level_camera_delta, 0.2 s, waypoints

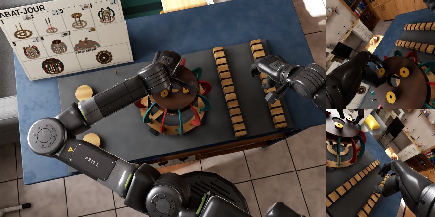R 309 955 363, 0 100 0, -52 0 85, 36, tips 15 22 124, 23 72 125, 6 72 125, -10 40 66, -21 39 60. L 20 956 385, 0 100 0, -33 0 -94, 29, tips 15 -24 125, 24 -68 125, 7 -69 125, -10 -41 63, -21 -39 58. Base. Camera 1165, -1 96 27, 100 1 0

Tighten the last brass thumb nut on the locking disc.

R500500500500500500501t500500501i500500501m500501500r500500500l500500500 L501501501500449500499t499500500i500500500m500500500r500500501l500500501
